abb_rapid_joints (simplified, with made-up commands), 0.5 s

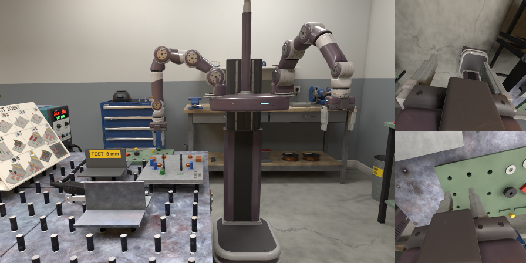R joints 87 51 18 109 0 1 -88, 77 -516 116, 0 0 -100, 0 -100 0, 38. L joints 12 35 23 78 0 44 -12, 510 283 279, 0 0 -100, 0 -100 0, 94. Torso joints 815. Base. Camera 1580 -249 481, -98 -3 -19, -3 100 -2
T_ROB_R: MoveAbsJ [87.2,51.2,18.4,109.2,0.2,0.8,-87.5], v10, fine, tool0;
T_ROB_R: g_MoveTo 37.9;
T_ROB_L: MoveAbsJ [12.0,35.4,22.5,77.7,0.1,44.4,-12.1], v10, fine, tool0;
T_ROB_L: g_MoveTo 94.0;
Set_torso [814.5];
Set_base [0.0,0.0,0.0];

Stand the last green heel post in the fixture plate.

T_ROB_R: MoveAbsJ [107.0,59.0,14.3,99.8,0.5,6.5,-107.5], v300, fine, tool0;
T_ROB_L: MoveAbsJ [12.0,35.8,21.9,78.1,0.0,44.3,-12.0], v10, fine, tool0;
